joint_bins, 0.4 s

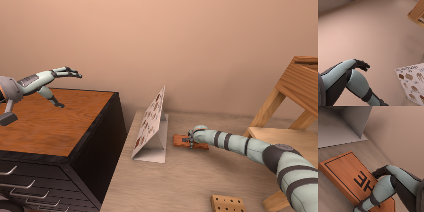R joints 55 50 -70 72 49 -54 86, 602 -309 741, 0 0 -100, 97 -26 0, 74, tips 13 -9 104, 18 78 106, 4 78 106. L joints 47 74 -15 115 93 -43 17, 541 202 1180, 51 -42 -75, -55 51 -66, 81, tips 13 15 100, 18 -94 101, 3 -94 103. Torso joints 248. Base. Head -10 30. Camera 147 -15 1388, 78 -15 -60, -17 -99 2

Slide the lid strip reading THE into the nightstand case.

152 143 125 137 183 109 90 188 128 128 128 128 128 128 128 128 128 127 127 128 128 128 128 127 255 128 128 128 128 128 128 128 128 128 129 128 128 128 128 128
